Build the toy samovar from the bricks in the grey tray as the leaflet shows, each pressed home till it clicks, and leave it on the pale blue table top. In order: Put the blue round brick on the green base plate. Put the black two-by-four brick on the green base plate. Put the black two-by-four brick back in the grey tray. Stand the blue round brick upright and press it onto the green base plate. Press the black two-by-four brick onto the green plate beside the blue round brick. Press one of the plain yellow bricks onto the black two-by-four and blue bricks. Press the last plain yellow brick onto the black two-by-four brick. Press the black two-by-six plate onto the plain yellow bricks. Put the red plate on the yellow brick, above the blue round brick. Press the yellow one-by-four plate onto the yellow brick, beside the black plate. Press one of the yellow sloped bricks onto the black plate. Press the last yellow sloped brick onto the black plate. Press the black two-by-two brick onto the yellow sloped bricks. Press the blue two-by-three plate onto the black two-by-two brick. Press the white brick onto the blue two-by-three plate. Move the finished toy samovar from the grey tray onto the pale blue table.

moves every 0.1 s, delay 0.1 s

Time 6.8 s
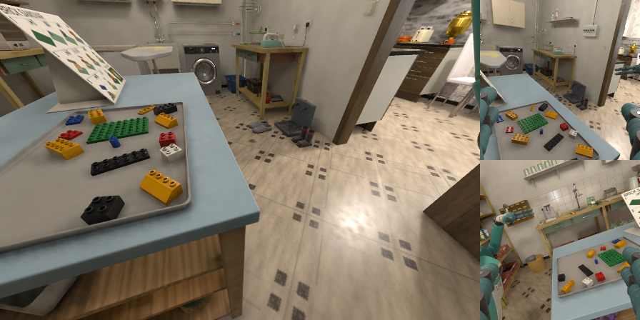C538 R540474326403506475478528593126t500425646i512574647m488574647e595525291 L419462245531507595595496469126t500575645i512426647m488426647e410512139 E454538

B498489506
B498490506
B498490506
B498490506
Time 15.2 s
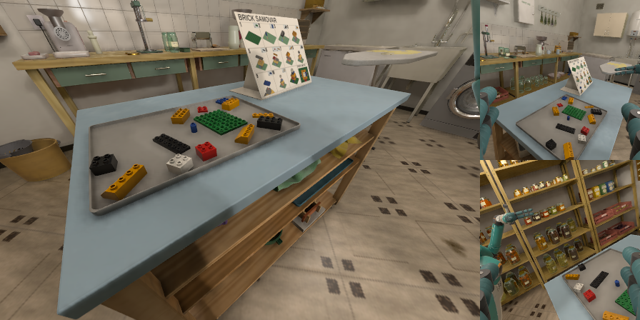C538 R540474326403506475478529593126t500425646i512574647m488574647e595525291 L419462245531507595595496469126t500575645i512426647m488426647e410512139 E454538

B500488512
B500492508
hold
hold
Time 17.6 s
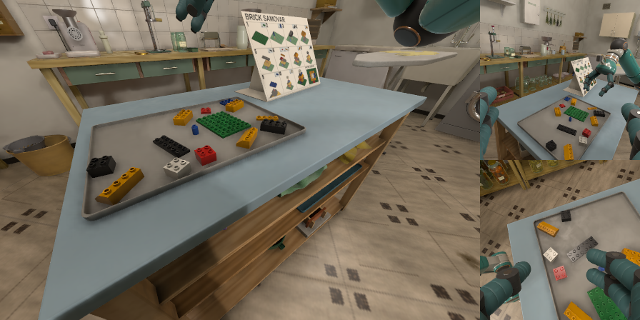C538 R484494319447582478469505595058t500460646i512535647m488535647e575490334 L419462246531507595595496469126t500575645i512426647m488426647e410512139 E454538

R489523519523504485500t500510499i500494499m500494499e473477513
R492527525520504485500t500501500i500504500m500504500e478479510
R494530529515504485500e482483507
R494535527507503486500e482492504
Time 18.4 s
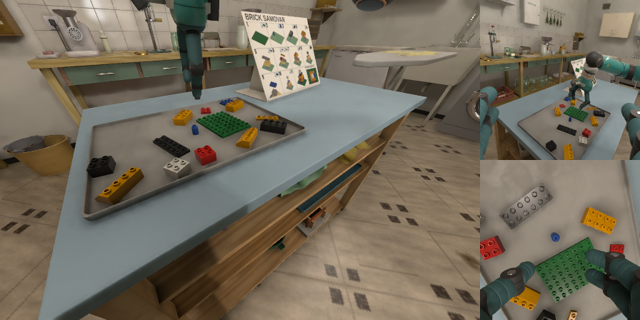C538 R475520337487598513471483594053t500465645i512535646m488535646e555481341 L419462245531507595595496469126t500575645i512426647m488426647e410512139 E454538

R496525505495500494500
R497518503496500496500
R498513503497500497500
R500508502
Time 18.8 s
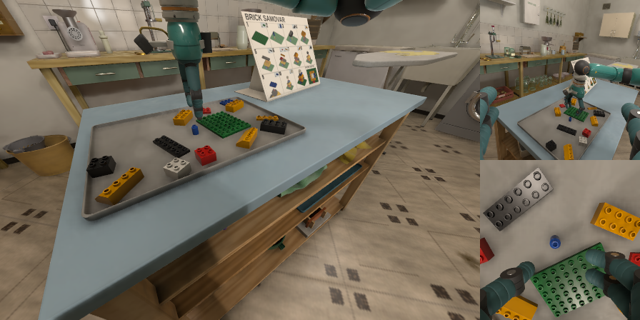C538 R473532339497600504470495595053t500465645i512535646m488535646e550485340 L419462245531507595595496469126t500575645i512426647m488426647e410512139 E454538

R500503500
hold
hold
R499501499t500508500i500492500m500492500
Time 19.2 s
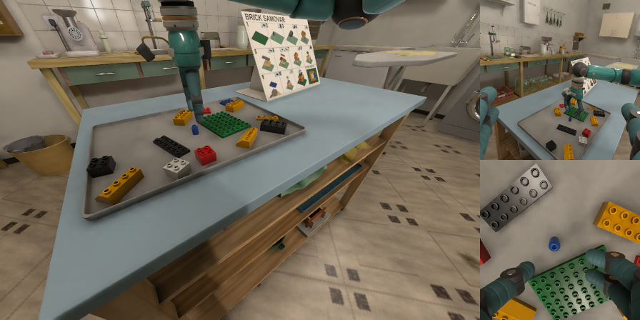C538 R473534340499600503469496595053t500465645i512535646m488535646e549486340 L419462245531507595595496469126t500575645i512426647m488426647e410512139 E454538

R498503498t500512500i500489500m500489500
R497504497i500488500m500488500
R497505497t500507500
R497504498t500505499
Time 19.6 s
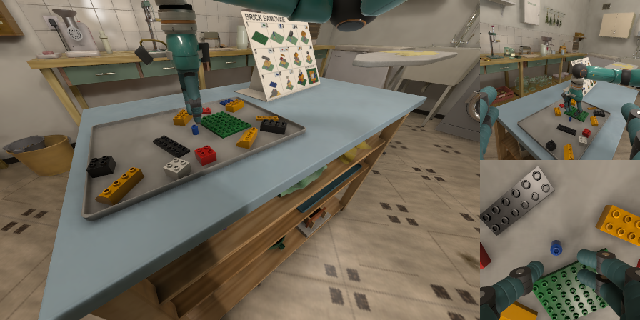C538 R472535339498600503469496595032t500475645i512525646m488525646e548487339 L419462245531507595595496469126t500575645i512426647m488426647e410512139 E454538

R498504498t500502500
R498504497t500504499i500497500m500497500
R498505497t500512496i500491497m500491497
R497507497500499501500t500501500i500499500m500499500
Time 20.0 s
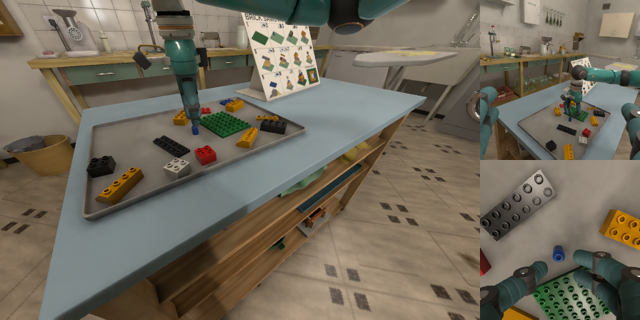C538 R471537338498600503469496595025t500479645i512521646m488521646e547488339 L419462245531507595595496469126t500575645i512426647m488426647e410512139 E454538

R498509498t500508498i500494499m500494499
R499511498t500495503i500502502m500502502
R500512499t500502500i500498500m500498500
R500509500t500495502i500502501m500502501
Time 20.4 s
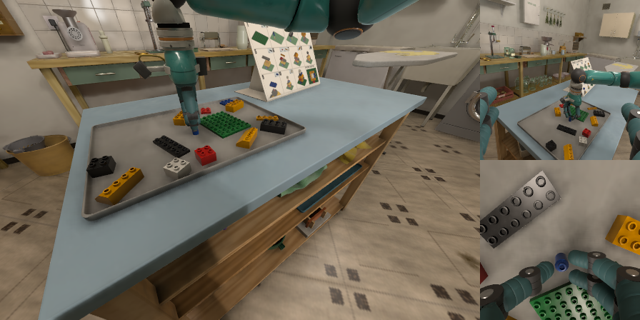C538 R470541337498600503469496595016t500484644i512517646m488517646e547490338 L419462245531507595595496469126t500575645i512426647m488426647e410512139 E454538

hold
Ri500502501m500502501
hold
Rt500504500i500497500m500497500
Ri500495500m500495500
Rt500505500i500495500m500495500
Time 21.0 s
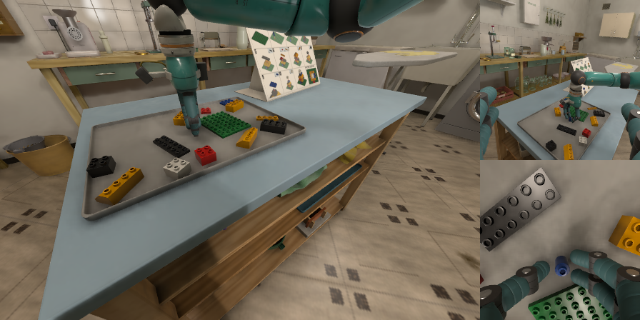C538 R470543337498600503469496595020t500481645i512518647m488518647e547491338 L419462245531507595595496469126t500575645i512426647m488426647e410512139 E454538

Rt500504500i500495500m500495500
Rt500504500i500495500m500495500
Rt500504500i500495500m500495500
Rt500499500i500495500m500499500
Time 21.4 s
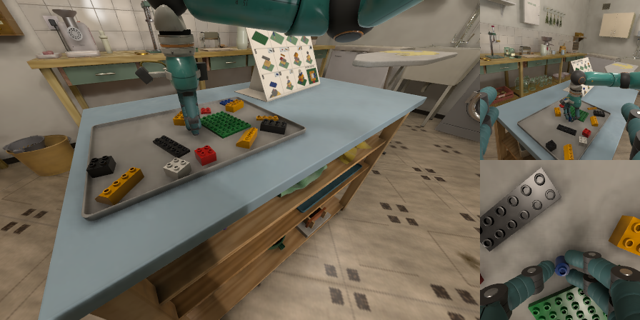C538 R470543337498600503469496595009t500486645i512512647m488513647e547491338 L419462245531507595595496469126t500575645i512426647m488426647e410512139 E454538

Rt500499500i500495500
Rt500504499i500498499m500496499
Rt500509497i500497498m500494498
R500499500
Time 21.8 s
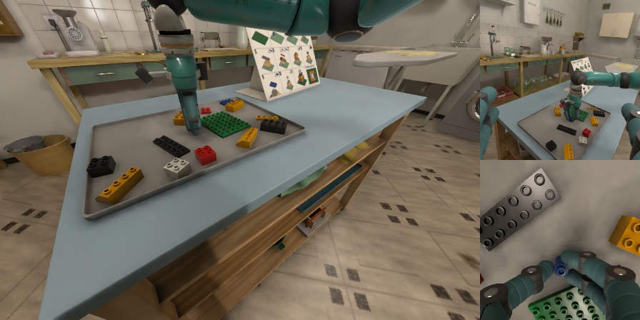C538 R470543337498600503469496595008t500486646i512509647m488512647e547491338 L419462245531507595595496469126t500575645i512426647m488426647e410512139 E454538

R502495502500501500500t500508497i500496498m500494498
R505489506500503500500i500495498m500493497
R511486513500506499500
R516487518500508499500t500508497
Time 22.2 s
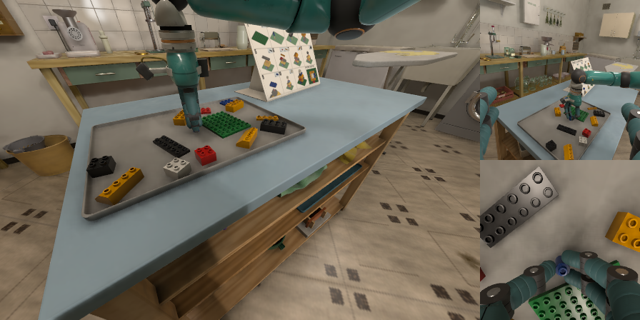C538 R471541338498600503471496596005t500488645i512510647m488511647e548489339 L419462245531507595595496469126t500575645i512426647m488426647e410512139 E454538

R515493516500507499500i500494498
R510500512500505499500
R505502506m500493497
R501501502500501500500t500509496
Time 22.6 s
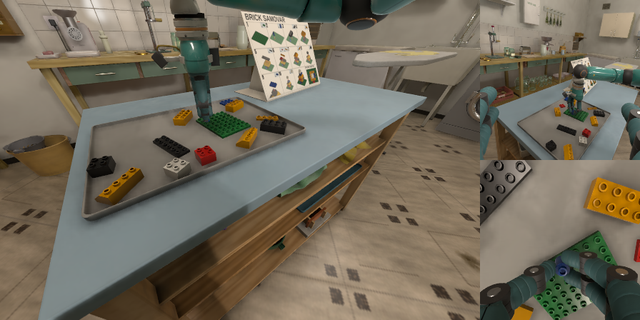C538 R477538344500600503480497598005t500488645i512509647m488511647e552486339 L419462245531507595595496469126t500575645i512426647m488426647e410512139 E454538

R500500500m500492497
Ri500494497
hold
R500503501501500501500
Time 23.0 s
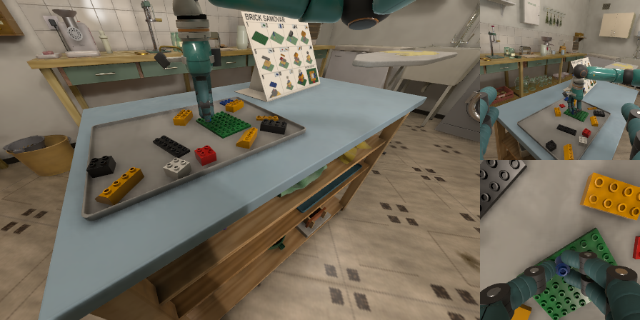C538 R478538345499600503481497598005t500488645i512509647m488511647e553486339 L419462245531507595595496469126t500575645i512426647m488426647e410512139 E454538

R499506501501500502500t500509496
R499507501501500502500
R499506500
hold
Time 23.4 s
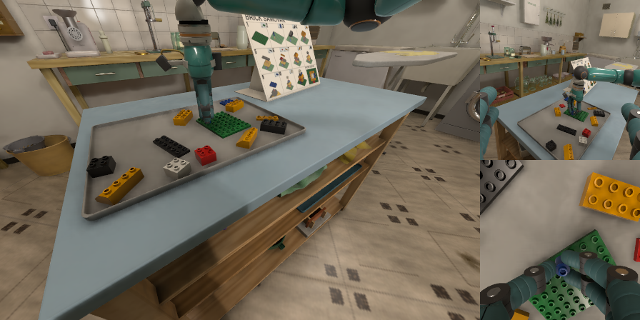C538 R477540345497600504481495598005t500488645i512509646m488511647e554487339 L419462245531507595595496469126t500575645i512426647m488426647e410512139 E454538

hold
hold
R500503500m500491497
R500505500t500510496i500493498
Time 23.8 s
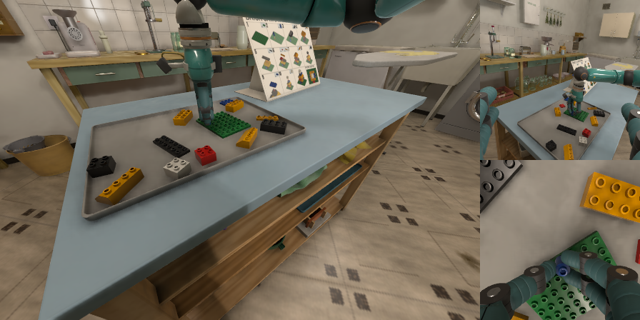C538 R477540345497600505481495598005t500488645i512509646m488511647e554487339 L419462245531507595595496469126t500575645i512426647m488426647e410512139 E454538

R501507500
R501509500
hold
hold
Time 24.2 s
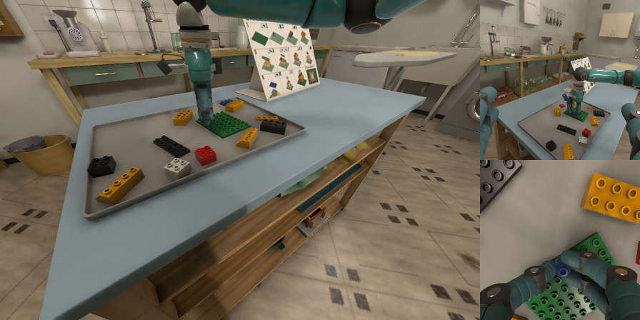C538 R477541345497600505481494598004t500489645i512509646m488511646e554488339 L419462245531507595595496469126t500575645i512426647m488426647e410512139 E454538

R502505501
R502502501
hold
hold
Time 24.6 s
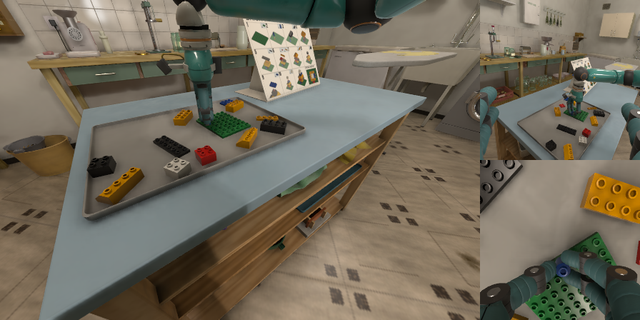C538 R477541345497600505481495598004t500489645i512509646m488511647e554487339 L419462246531507595595496469126t500575645i512426647m488426647e410512139 E454538

R501503500
hold
Rt500507497i500495497m500493497
R501502500t500502499i500498499m500498499
Rt500499500i500501500m500501500
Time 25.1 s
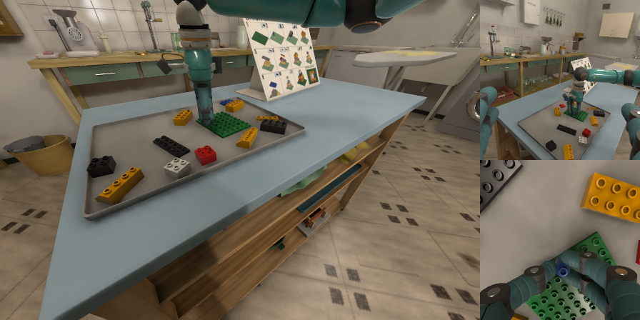C538 R477541345497600505481495598004t500489645i512509646m488511647e554487339 L419462245531507595595496469126t500575645i512426647m488426647e410512139 E454538

R501501500t500498500i500502500m500502500
Rt500497500i500503500m500503500
R500499500t500496500i500504500m500504500
R501496500t500494500i500508500m500506500
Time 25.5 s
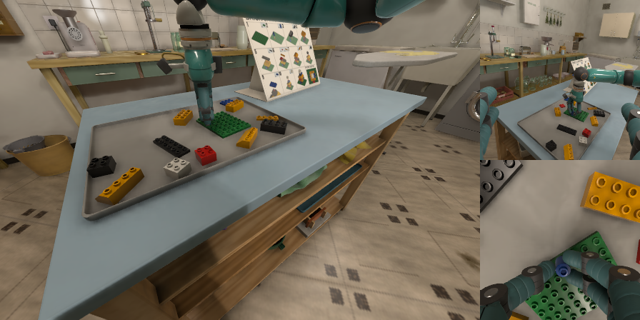C538 R477541345497600505481495598009t500486645i512511646m488513647e554487339 L419462245531507595595496469126t500575645i512426647m488426647e410512139 E454538

R505489500500502500500t500496500i500509500m500506500
R513484499499505500500i500508500
R530485498499512500500m500503500e528491499
R546489497498518500500i500501501m500501500e543488496
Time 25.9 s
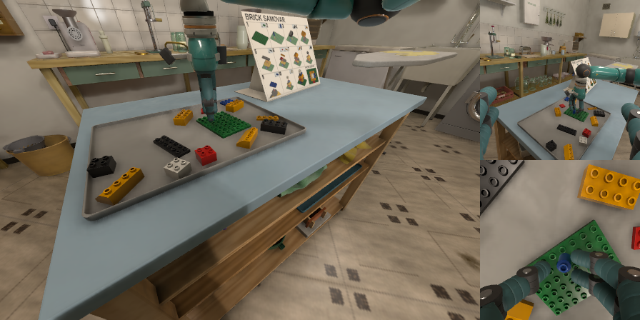C538 R481536345497600504486496599021t500481645i512520646m488519647e557485339 L419462245531507595595496469126t500575645i512426647m488426647e410512139 E454538

R555491497498521499500i500498501m500499500e552481493
R556491497498521499500i500497500m500498500e552474490
R555491497498521499500
R552492497498520499500
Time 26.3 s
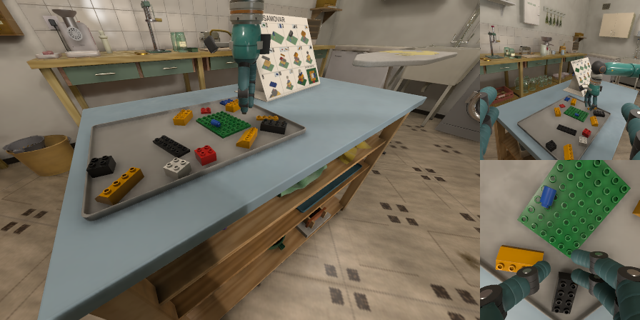C538 R505532343499600502517498598021t500481645i512519647m488519647e578477336 L419462246531507595595496469126t500575645i512426647m488426647e410512139 E454538

R540496497499515499500
R525502498499510500500
R512503499499505500500
hold
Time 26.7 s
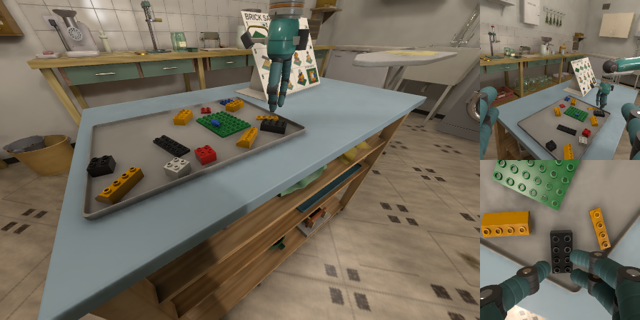C538 R520531342500600500537500593020t500481645i512519646m488518647e593461330 L419462245531507595595496469126t500575645i512426647m488426647e410512139 E454538

hold
hold
R502511502500500501500
R502521503
R502522502
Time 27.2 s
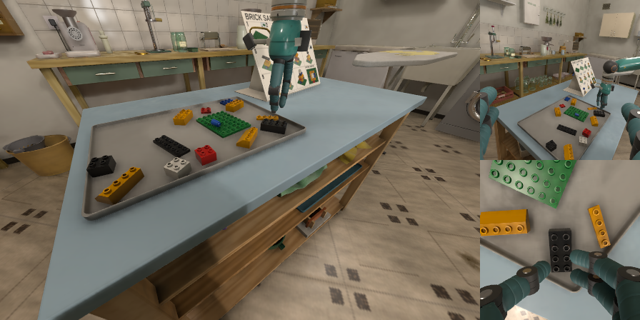C538 R520532342499600500537500593020t500481645i512519646m488518647e594460329 L419462245531507595595496469126t500575645i512426647m488426647e410512139 E454538

R500517500
R500509500
R500503500
hold
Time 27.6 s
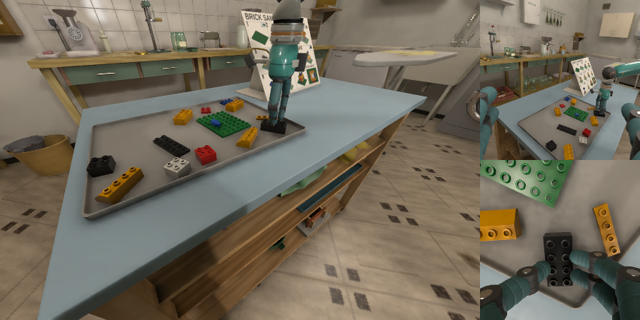C538 R521540343499600500537501593020t500481645i512519646m488518647e594465329 L419462246531507595595496469126t500575645i512426647m488426647e410512139 E454538

hold
Rt500504500i500495500m500495500
hold
Rm500495500
Rt500504500i500495500m500495500
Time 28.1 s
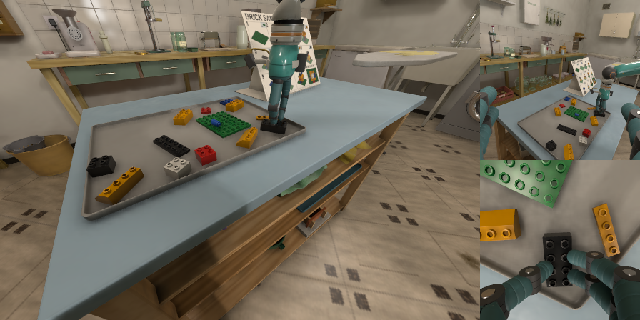C538 R521540343499600500537501593013t500484645i512515647m488515647e594465329 L419462246531507595595496469126t500575645i512426647m488426647e410512139 E454538

Rt500504500i500495500m500494500
Rt500504500i500495500m500499500
Rt500505500i500500499
Rt500504498i500496498m500495498
Rt500506498i500494498m500493498
Rt500506497i500494498m500492497
R499497500500502501500t500507497i500494498
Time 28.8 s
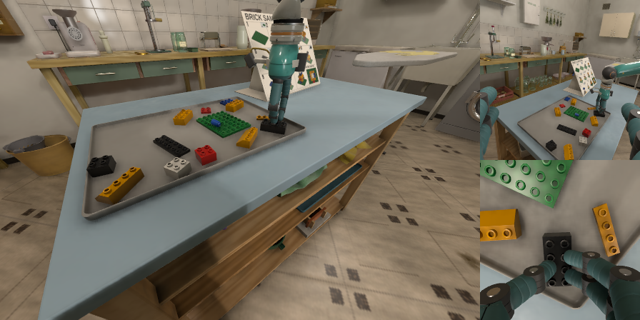C538 R521540343499600500537501593007t500487646i512512646m488512647e594465329 L419462246531507595595496469126t500575645i512426647m488426647e410512139 E454538

R498488500500504501500t500508496i500493497m500492497
R493484502500511500500t500509496
R487488503500521500500t500510496i500492497m500491497
R483494504500529500500t500511495m500491496
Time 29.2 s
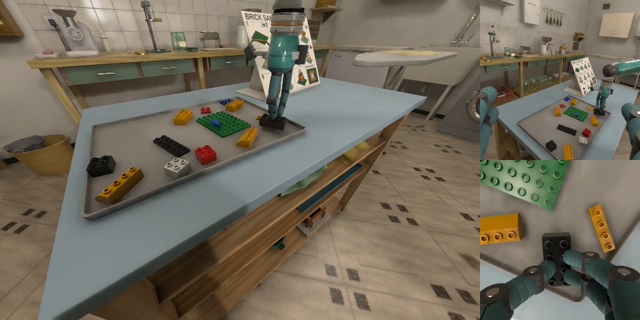C538 R519535343498600500545501589007t500487646i512511646m488511647e593464329 L419462245531507595595496469126t500575645i512426647m488426647e410512139 E454538

R482496505500532500500t500512495i500491497m500490496
R481497504500532500500
R481497504501532500500t500513494i500490496m500489495
R481497505501532500500t500514493i500489495m500488495
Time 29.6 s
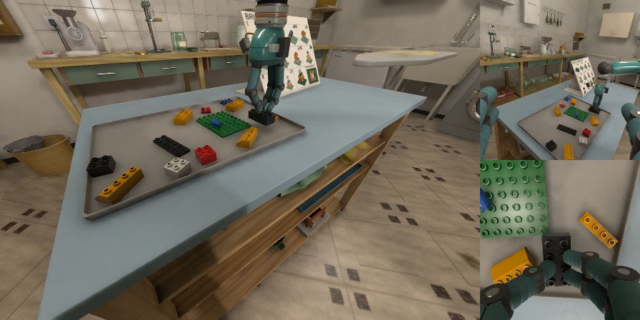C538 R512533345498600500579501561007t500487646i512511647m488511647e587471333 L419462246531507595595496469126t500575645i512426647m488426647e410512139 E454538

R481497505500532500500t500515493i500488495
R482497504500532500500t500516492m500487494
R482497504501532500500t500517492i500487494m500486494
R481497504501533500500
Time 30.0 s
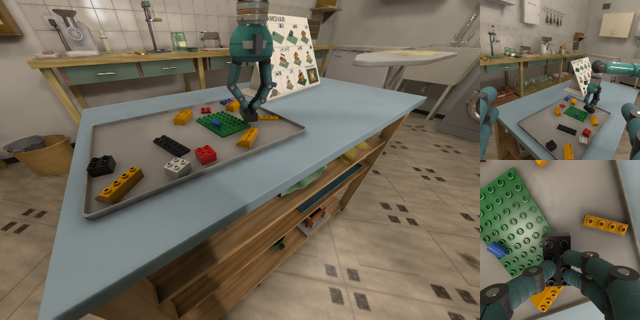C538 R504532347499600500598501518007t500487646i512511647m488511647e579478336 L419462246531507595595496469126t500575645i512426647m488426647e410512139 E454538

R481498504501533500500t500518491i500486494m500485493
R481497504500532500500
R481497505500532500500t500520490i500485493m500484493
R482497505501532500500e482499504
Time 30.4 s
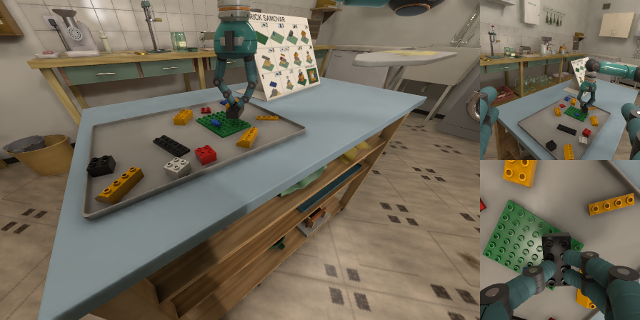C538 R496530349500600500595500470007t500487646i512511647m488511647e570482338 L419462246531507595595496469126t500575645i512426647m488426647e410512139 E454538

R483497504501531500500t500521489i500483492m500482492e483496504
R485499504501526501500
R490505502500518500500
R494505502500511500500
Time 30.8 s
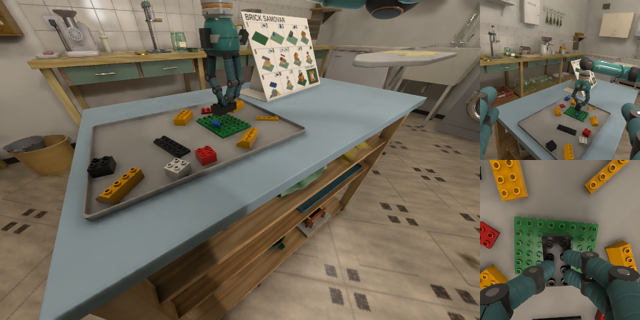C538 R488530351500600501573500432007t500487646i512511647m488511647e562483339 L419462245531507595595496469126t500575645i512426647m488426647e410512139 E454538

hold
R500501500
hold
hold
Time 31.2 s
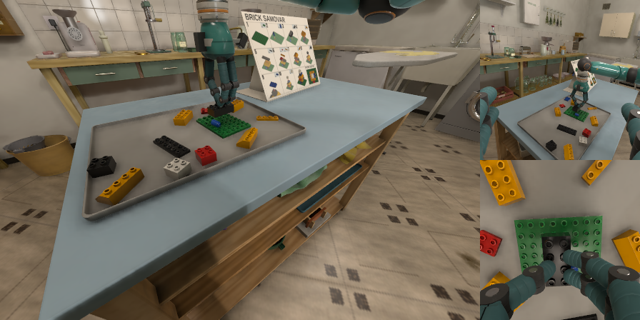C538 R487531351500600500566500425007t500487646i512511647m488511647e560484339 L419462245531507595595496469126t500575645i512426647m488426647e410512139 E454538

R502502500498499501500
R503505500496499501500
R502511500
R500514500
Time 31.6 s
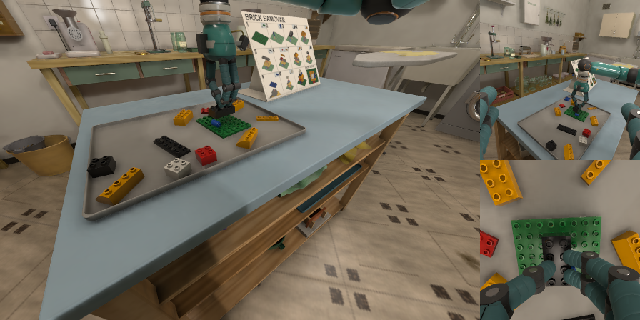C538 R487532351499600497567499425007t500487646i512511647m488511647e561484339 L419462245531507595595496469126t500575645i512426647m488426647e410512139 E454538

R500513499
R500508499t500512494m500489495
R499504500i500491496
R499502500t500495505i500503504m500502503
